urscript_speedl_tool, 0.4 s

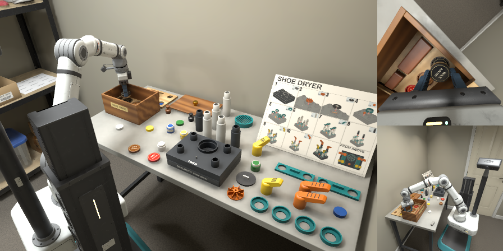R -369 670 1358, 0 100 1, -25 0 97, 50. Base. Camera 752, -2 55 83, 100 4 0

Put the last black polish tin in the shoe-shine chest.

speedl(in_tool([0.000, 0.001, 0.067, 0.00, 0.00, 0.00]), a=5)
rq_move(165)
set_base([0.000, 0.000, 0.000])
